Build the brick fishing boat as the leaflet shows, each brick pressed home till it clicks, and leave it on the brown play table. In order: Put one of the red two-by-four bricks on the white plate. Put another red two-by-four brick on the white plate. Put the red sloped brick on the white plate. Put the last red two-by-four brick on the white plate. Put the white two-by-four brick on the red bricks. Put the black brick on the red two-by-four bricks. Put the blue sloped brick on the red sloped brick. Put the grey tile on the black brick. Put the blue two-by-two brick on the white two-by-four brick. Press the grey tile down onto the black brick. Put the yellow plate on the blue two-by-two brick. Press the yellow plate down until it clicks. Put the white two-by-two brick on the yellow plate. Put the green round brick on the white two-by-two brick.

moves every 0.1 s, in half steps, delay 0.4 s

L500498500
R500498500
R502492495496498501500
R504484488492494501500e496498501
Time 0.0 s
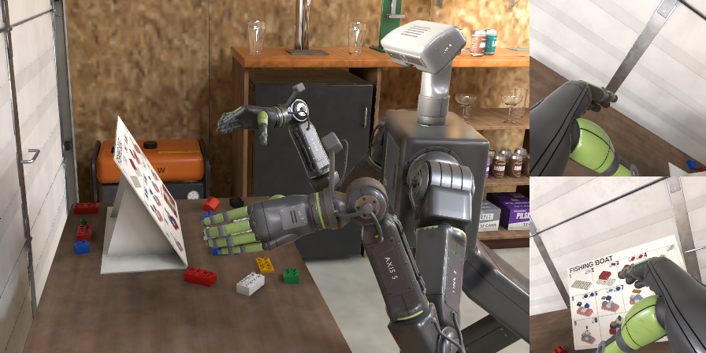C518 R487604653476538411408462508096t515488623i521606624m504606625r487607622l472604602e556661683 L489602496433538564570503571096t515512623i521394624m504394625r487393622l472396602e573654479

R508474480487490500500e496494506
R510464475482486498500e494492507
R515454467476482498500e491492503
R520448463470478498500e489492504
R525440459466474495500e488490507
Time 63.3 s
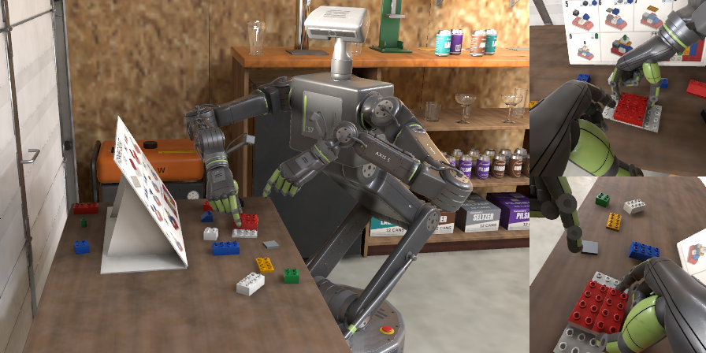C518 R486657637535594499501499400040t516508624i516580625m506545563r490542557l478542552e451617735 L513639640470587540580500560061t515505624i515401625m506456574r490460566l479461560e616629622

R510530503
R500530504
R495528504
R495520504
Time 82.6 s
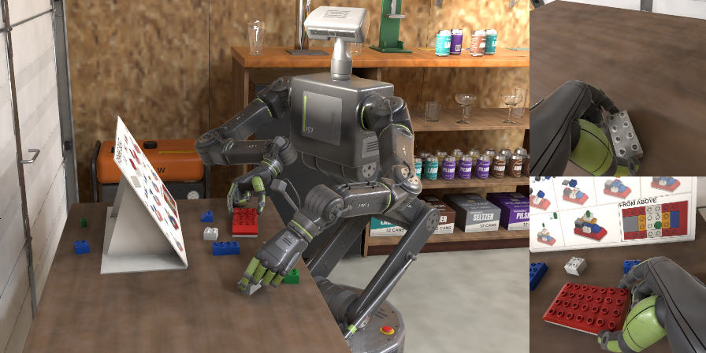C518 R491658651503569428400501497039t515511624i516585626m506545563r490543556l478542551e459638737 L497660554456587524548500588041t515493624i515417625m506456574r490460566l478461560e583627617

R501504502 Li501516498m500500497r500500497
Lm500500497l501499498
R501504502 Lt501484499m500500497r500500497l500500498
hold
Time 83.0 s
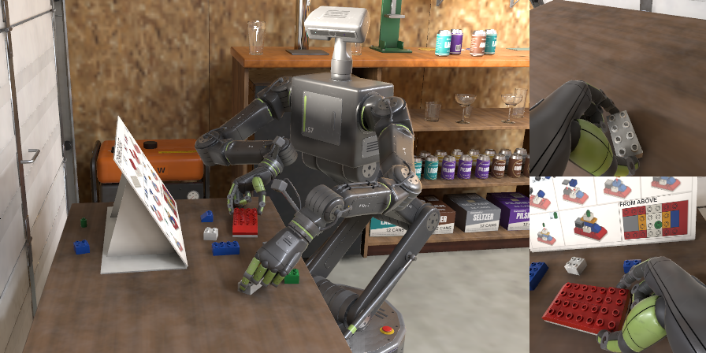C518 R491658651503569428400501497039t516511624i516585626m506545563r490543556l478542551e459638737 L497660554456587524548500588039t515491624i515418625m506456571r490460563l479461557e583627617

Lm500500497r500499497l500500498
hold
Lm500500497r500499498l500499498
hold
L499496503m500499498r500499498l500499499
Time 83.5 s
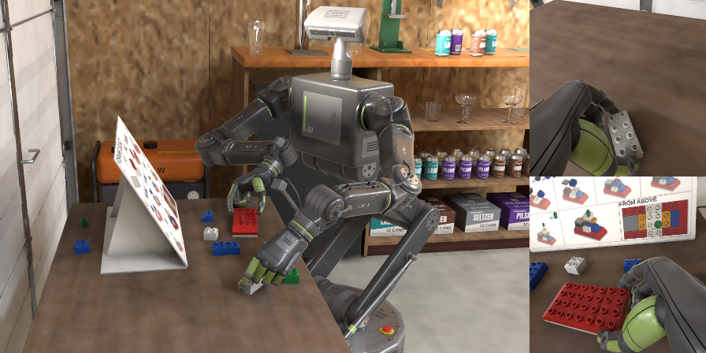C518 R491658651503569428400501497038t516512624i516585626m506545563r490543556l478542551e459638737 L497660554456587524548500588039t515492624i515418625m506456566r490459559l479460553e583627617

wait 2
Lr499499499l500499499
hold
R500506500t500524496i501476497m500500501r500500501
R500514500t502538490i503462491l501500501
R502520499t502543488i503458489
R501524502t502543487i504456487m500500499l501500500
R501526497r500501499l500500499
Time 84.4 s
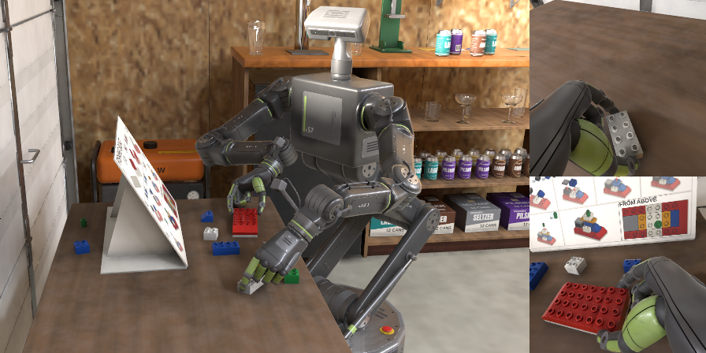C518 R491658651503569428400501497038t516512624i516585626m506545563r490543556l478542551e459638737 L496660554456587524548500588040t515492624i515418625m506455563r490458556l478458551e583626617

R500526487
R500520483t500543487
R499518492e504498492
R500516500
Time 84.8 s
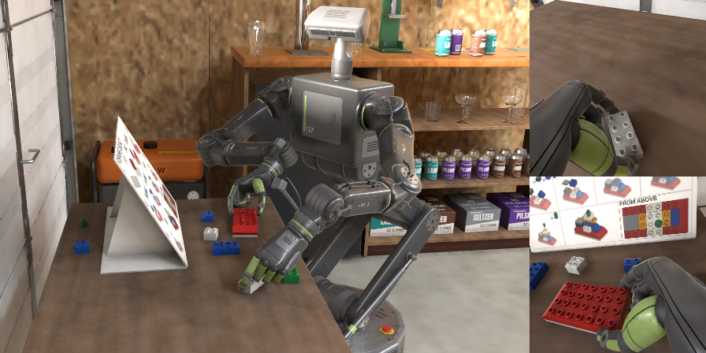C518 R491659652503568427400500497037t519513624i522584626m506545563r490543557l479542552e460639737 L497660554456587524548500588040t515492624i515418625m506455563r490457556l478458551e583626617

R499516509
R500512511
R500504511
R502498510
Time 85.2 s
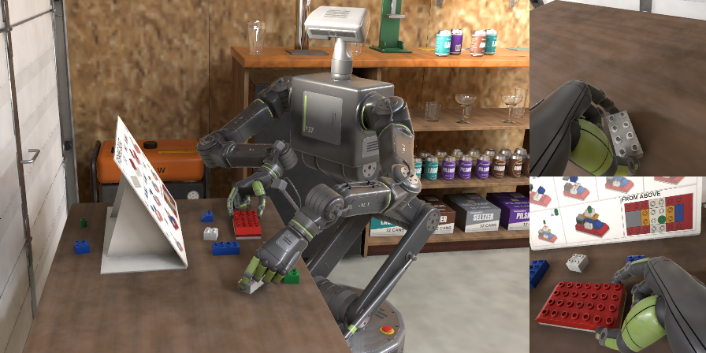C518 R491660650503568427400501497036t520514624i528585626m506545563r490543556l478542551e460639737 L497660554456587524548500588040t515492624i515418625m506455563r490457556l478458551e583627617

R501496508
R500496506
R500498504
hold
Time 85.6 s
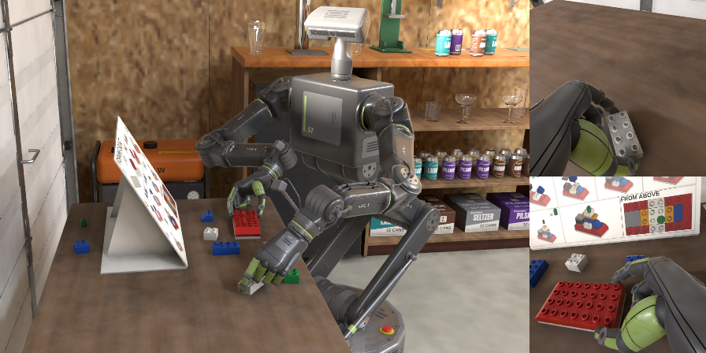C518 R491660650503569427400501497036t520514624i528585626m506545563r490543556l478542551e460639737 L496660554456587524548500588040t515492624i515418625m506455563r490457556l478458551e583627617

Rt505542487
hold
R501504502
R502510499
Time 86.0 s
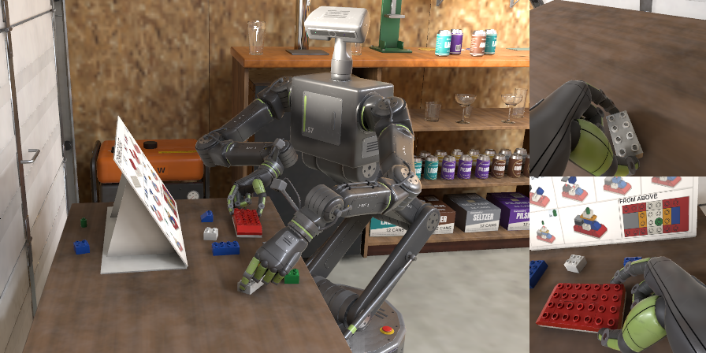C518 R491659651503569428400501497036t516514624i528585626m506545563r490543556l478542551e460638737 L496660554456587524548500588040t515492624i515418625m506455563r490457556l478458551e583627617

R502516499
R503522501
R501524497
R502522489
R503520484t500541487i491455487
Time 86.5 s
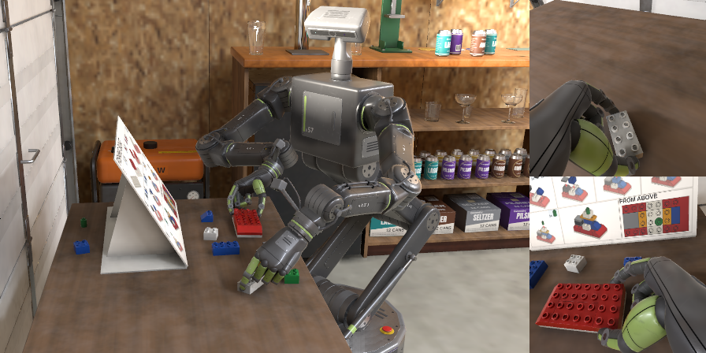C518 R491660651503568427400501497036t517515624i528585626m506545563r490543556l478542551e460639737 L496660554456587524548500588040t515492624i515418625m506455563r490457556l478458551e583627617

hold
R500520500e502498495
R500522511
R502520516
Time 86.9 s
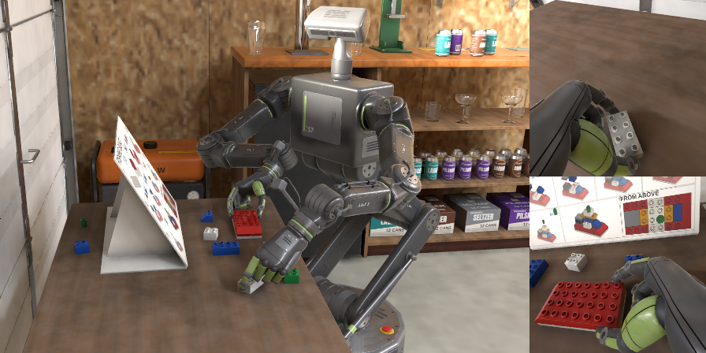C518 R491660649503568426400501497036t518516624i520587625m506545563r490543556l478542551e460639737 L497660554456587524548500588040t515492624i515418625m506455563r490457556l478458551e583627617

R501510515
R500504513
R501500508
R500500506
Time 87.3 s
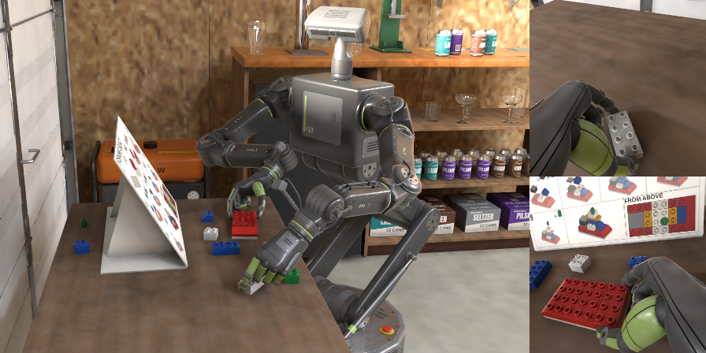C518 R491660649502568426400499496036t520515624i514587625m506545563r490543556l478542551e460638736 L497660554456587524548500588040t515492624i515418625m506455563r490457556l478458551e583627617

hold
hold
R501500504t501534491i506463493 L501472508500504500500
R501498504t500513499i502485500 L498450518500510500500
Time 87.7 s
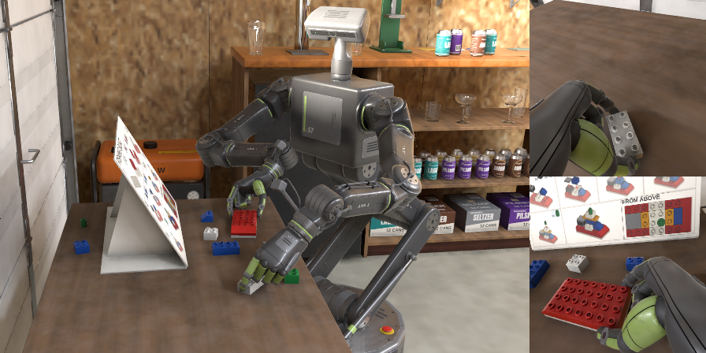C518 R491659650502569427400500496036t518515624i512586624m506545563r490543556l478542551e460638736 L496660554456587524548500588040t515492624i515418625m506455563r490457556l478458551e583627617

Rt500499500i500501500 L495450551498522501500
R501494504t500498500i499503500 L491468584500532500500
R501474504504498499500t501496500i499505500 L491482603500538500500
R497454510506492500500t499485499i500511500m500499505r500500503l500499501e484472497 L488488607500538500500
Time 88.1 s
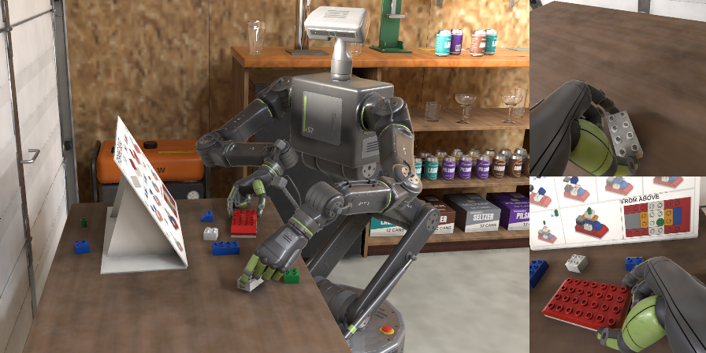C518 R491659651502569428400500497037t518514624i514586625m506545563r490543556l478542551e460638736 L496655555457587526551500586040t515492624i515418625m506455563r490457556l478458551e583625617

R490456531511484502500t498488500i501508500m500498507r500498506l501498505e466464519 L488490607500538500500
R480472556518476502500t498493500i502501500m500498507r500496505l500498504e456466548 L487490609502538499500
R478486572520472503500t499500500i502495500m500500506r500498505l501498504e451472569 L487490609502540499500
R477496577521472505500t499502500m500500504r500501503l501498503e454472577 L487490609500540500500e501506502
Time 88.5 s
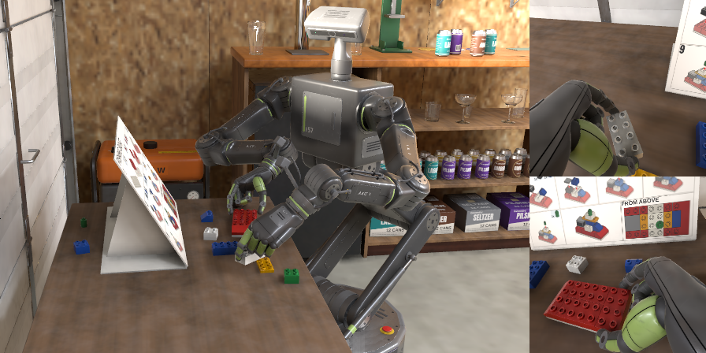C518 R491655651505571430400501494047t518507624i512593625m506545564r490543556l478542551e458636736 L494651575465587535571501570040t515492624i515418625m506455563r490457556l478458551e589627617

R476502575521474505500i501497500m500501503r500501503l501499503e461472578 L488492607500538500500e497506503
R479500570519474506500m500500502r500500502e467470578 L489490604502538499500e491506503
R484500559517478505500 L488492607502538499500
R487500545512484504500r500499501l500501501 L488492607500538500500
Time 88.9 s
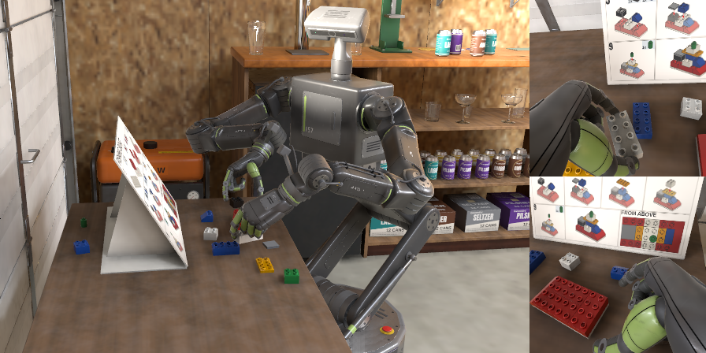C518 R487652666515580442403500475052t516501624i515593625m506543572r490541563l479539556e449629749 L492649599476587544588500547040t515492624i515418625m506455563r490457556l478458551e591629618

R494500525505490502500 L488492600500536500500
R499498509503496501500r500500501l500501501 L490496589502532499500
L492510565502524499500
R500498500 L495520538501514502500
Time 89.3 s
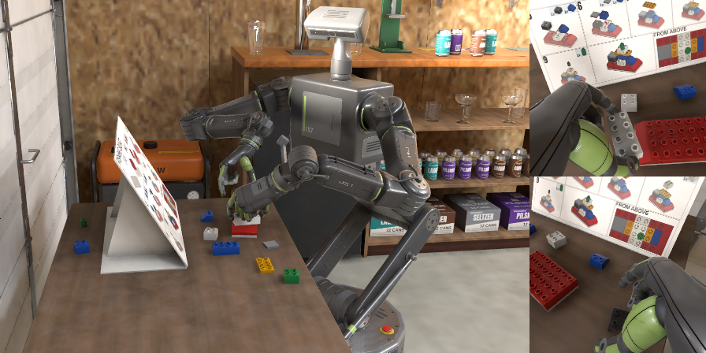C518 R483652679520587455409500459051t515502624i515591625m506543574r490540565l479539559e443624763 L490647624491587549598500518040t515492624i515418625m506455563r490457556l478458551e588631619

L499516515501506502500
hold
L501498502
hold
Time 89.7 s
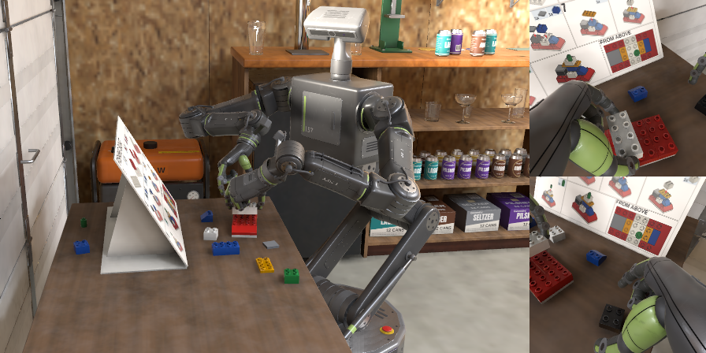C518 R483652680520588456409500458051t515502624i515591625m506543574r490541566l479539559e443623765 L488649635498586550600500503040t515492624i515418625m506455563r490457556l478458551e583634620

hold
hold
hold
R499500503
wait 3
R501510504t500506500i500493500 L501500502
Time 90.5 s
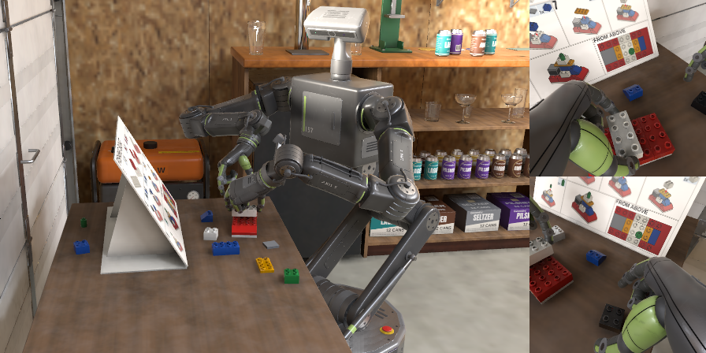C518 R483653680520588456409500458051t515502624i515591625m506543574r490541566l479539559e443624765 L488650636498586550600501502040t515492624i515418625m506455563r490457556l478458551e583634621

R504524505500498500500 L501504504
R504532505t500506500i500493500 L502506506
R501530502500498500500t500505500i500493500 L502506506502500499500
R501516502t500505500 L501506502
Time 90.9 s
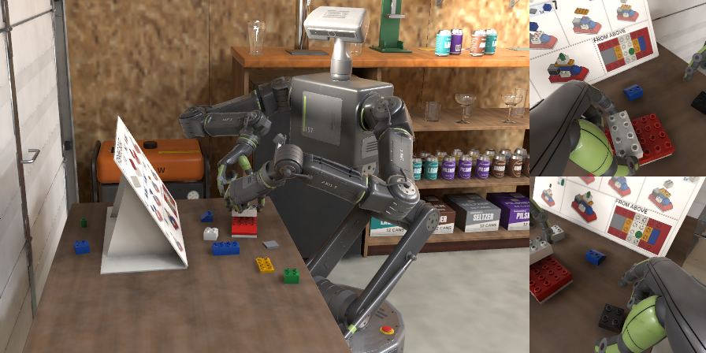C518 R483654680520588456409500458049t515503624i515590625m506543574r490541566l479539559e443624765 L488650636498586550600501502040t515492624i515418625m506455563r490457556l478458551e583634621

R501504502t500505500i500495500 L500506500
Rt500504500i500495500 L503502501
Rt500504500 L503500503
Rt500504500i500496500 L501500504
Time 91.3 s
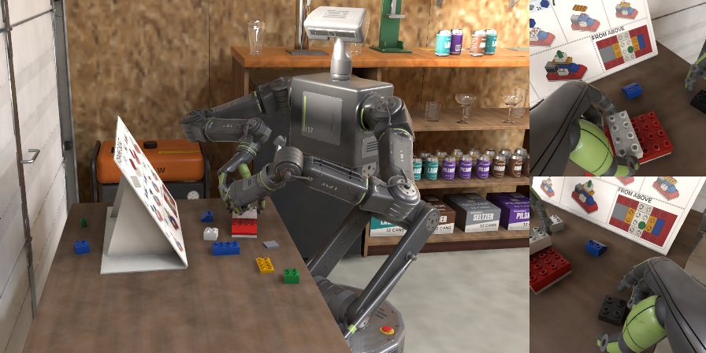C518 R483660680521588457410500457036t515511624i515580625m506543574r490541566l479539559e444627767 L488652636498586551600500502040t515492624i515418625m506455563r490457556l478458551e584635621

Rt500504500i500496500 L497500503
Rt500504500i500496500 L498500501
Rt500504500i500497500 L502502499
Rt500504500i500497500 L502504499
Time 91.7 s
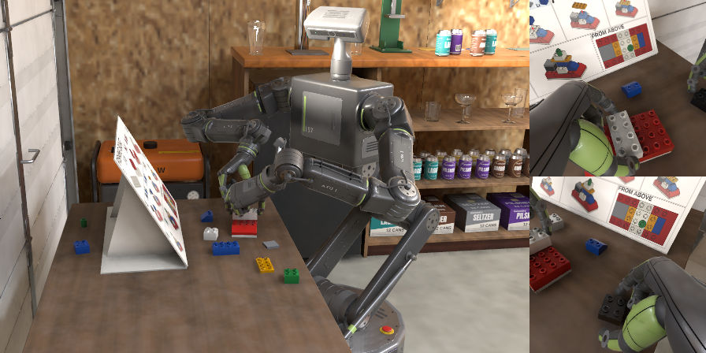C518 R483660680521588457410500457028t515516624i515575625m506543574r490541566l479539559e444627768 L489653637498586551600501502040t515492624i515419625m506455563r490457556l478458551e584636621

Rt500504500i500497500 L501504502
Rt500504500i500497500
Rt500504500i500497500
Rt500504500i500497500
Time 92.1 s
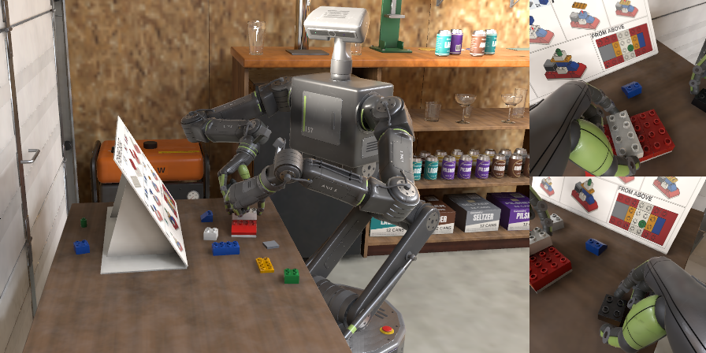C518 R483659680521588456410500457023t515520624i515571625m506543574r490541566l479539559e444627768 L488653637498586551600501502040t516492624i515419625m506455563r490457556l478458551e584636621

Rt500504500i500497500
Rt500502500i500498500
Rt501507498i501493498m500500498r500500498l500500499
Rt501512497i502488497m500500497r500500497l501500497 L501506502t499479498i501519498l500500501
Rt501513497i502487497m500500497 L501512504t500466494i503532493m500500501r500500501
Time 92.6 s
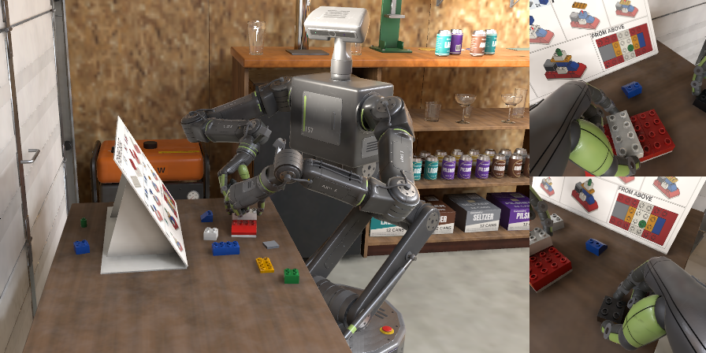C518 R483659680521588456410500457017t515524624i515568625m506543574r490541566l479539559e444627768 L488653637498586551600501502040t516492624i515419625m506455563r490457556l478458551e584636621

Rt501513497i501487497m500500497r500500497l501501497 L501520504t502456489i505541488l501500501
Rm500500497r500500497 L501526502t502455488i505541487l501500500
Rt501514497m500500497l500500498 L501530504t501455488i503542486r500499499
Rm500500497r500500497l500500498 L500530513t501455488i501543486m500500499
L501528521499502498500
Rt501513497m500500497r500501497l500501498 L501524519
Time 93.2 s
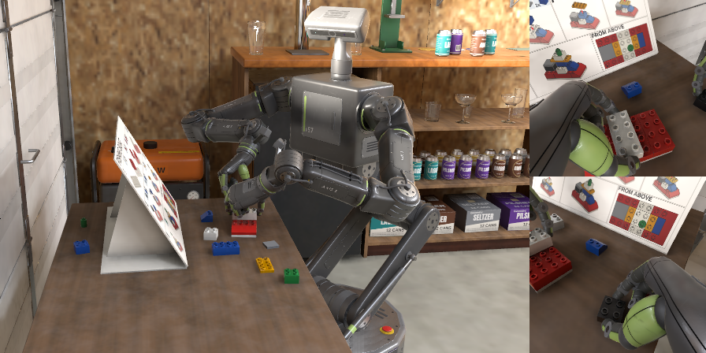C518 R484659680521588456410500457015t515525624i515567625m507543570r490541562l479540556e444627768 L488654636497586551600501503039t518491624i519419625m506455564r490458557l478458551e584636621

L502526510
Rm500500497r500501498l500501498 L501528502
L502526495
L502518495
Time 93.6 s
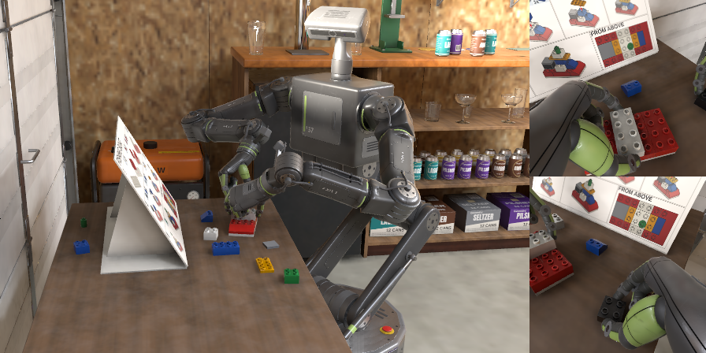C518 R484659680521588456410500457015t515526624i515567625m507543567r490540559l479540554e444627768 L488654638497586551600502502038t515489624i519418625m506455563r490457556l478458551e584637622

Rm500501499r499501499 L502510495
L503504497
L503500497
hold
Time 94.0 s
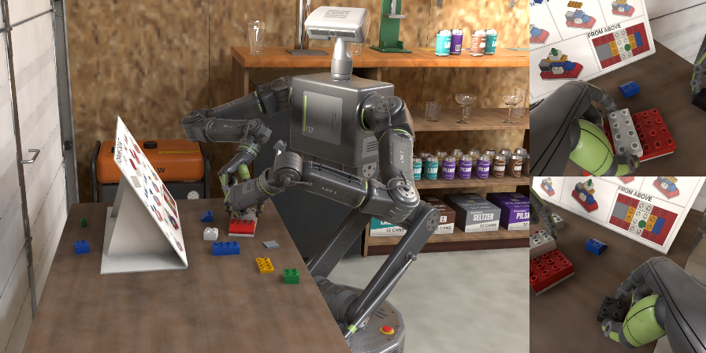C518 R484659681521588456410500457015t515526624i515567625m507544564r490541557l478541552e444627768 L488654638498586552600502501038t517489624i518418625m506455563r490457556l478458551e584637622

hold
hold
L503500501t501477497i501523496
Lt501500500i500501500
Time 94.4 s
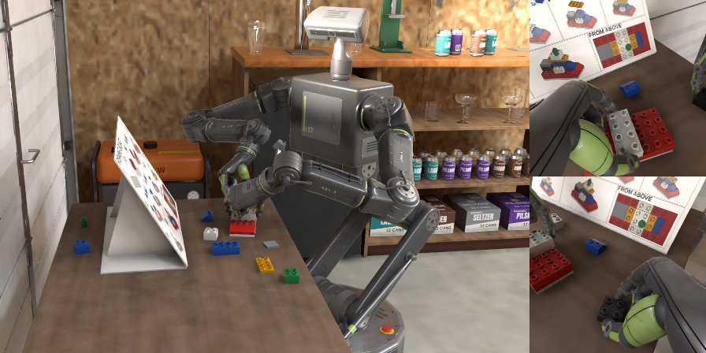C518 R483659680521588456410500457015t515526624i515567625m507544563r490542556l478541551e444627768 L488654637498586551600501501038t516490624i516418625m506455563r490457556l478458551e584636622

L500498500t500502500i500498500
R503496501 L501494502t500504500i500496500
R503476501498504501500e497486486 L501476502t500510499i500490500m500501503r500501502l500501501
R504454494498510501500 L498456501t500509499i500489500m500501507r500500504l500500503
R509450467500520500500 L483436500t499504500i499495500m500502507r500501505l500501503
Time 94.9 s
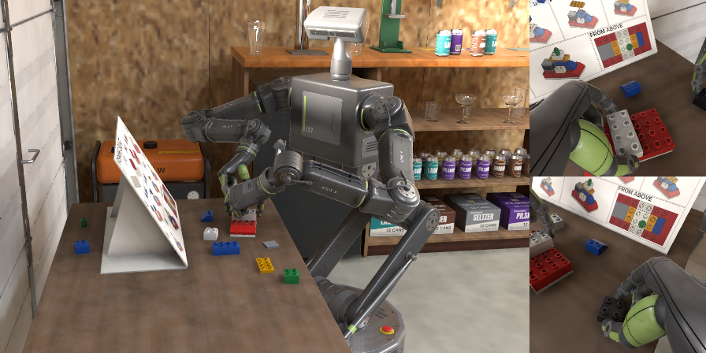C518 R483659680521588456410500457015t515526624i515567625m507544563r490542556l478541551e444627768 L488654637498586551600501502041t516492624i516417625m506455563r490457556l478458551e584636622

R517460436500530500500 L464426500t499499500i499501500m500500506r500503505l501502506
R522472420500534500500e541496370 L449422500m500500505r500503504
R523480417500536500500e549492378 L442426500t500498500r500502503l500500503
R522484420498534501500e549472390 L445434501r500500502l500500502
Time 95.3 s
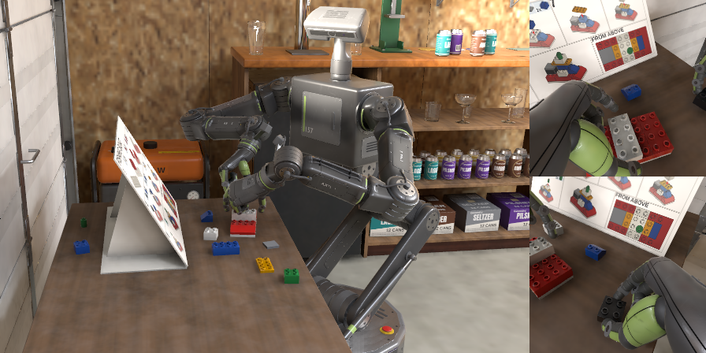C518 R484652677517587455407500464015t515526624i515567625m507544563r490542556l478541551e444625759 L487646637498586551600501502055t516501624i516406625m506457569r490457560l478459554e581633620

R520488427498530501500e545458407 L452444503m500500501r500500502
R514500450498522501500e534460436 L463454503
R508518476498514501500t500513497i502487496m500501500r500501499e521486469 L473466501r500499501
R502516493e509502490 L484480502
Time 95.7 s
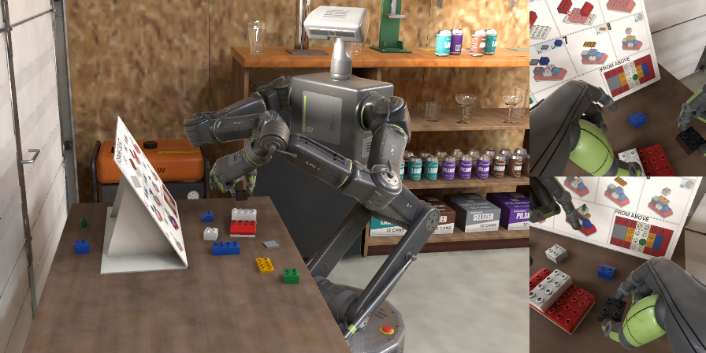C518 R487648661507588452401500486015t515526624i515567625m507544563r490542556l478541551e454622733 L476632636499586551600501502051t515499624i515408625m506457573r490461564l478460558e566624620

R500506500500502500500
hold
hold
hold
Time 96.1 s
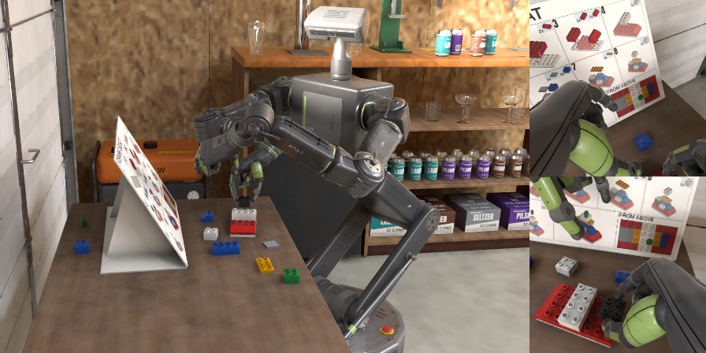C518 R490650652499587451400500501016t515525624i515567625m507545563r490543556l478541551e459618724 L469624636499586551600501502051t515499624i515409625m506457574r490460566l478461559e559618621

hold
R500498504
hold
hold
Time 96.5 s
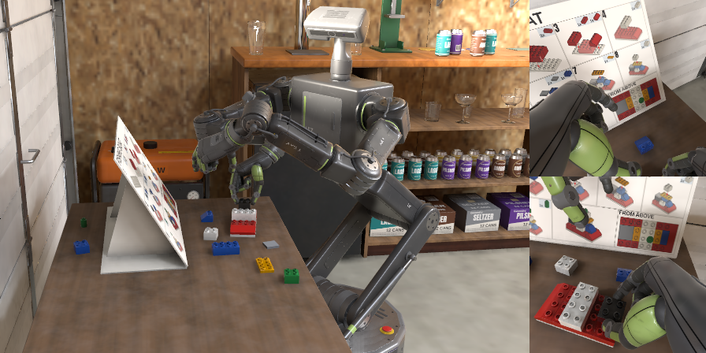C518 R490651651499587451400500501016t515525624i515567625m507545563r490543556l478541551e459618724 L469624636498586551600501502051t515499624i515409625m506457574r490460566l478461559e559619621

hold
R500502500502500499500
R500506500504500499500
R502508499
R500506500
R501502502
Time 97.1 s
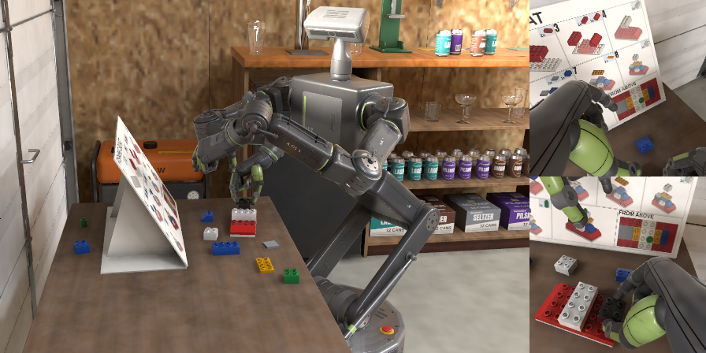C518 R490651652499588452400500501016t515525624i515567625m507545563r490543556l478541551e459618724 L469624636498586551600501502051t515499624i515409625m506457574r490460566l478461559e559619621

R501500504
R500500504
hold
R499500503
